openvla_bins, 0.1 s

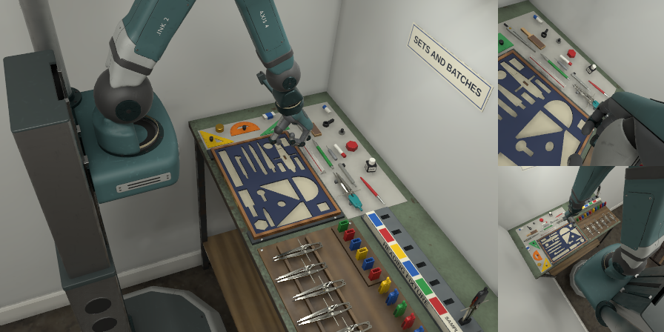R 90 -49 1279, -38 74 55, 86 7 50, 18, tips 17 24 106, 17 70 108, 6 44 74. Base. Camera 1893, 3 -72 -70

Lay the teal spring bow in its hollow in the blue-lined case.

137 126 126 128 131 125 52 128 128 128 128 128 128 128 128 128 128 128 128
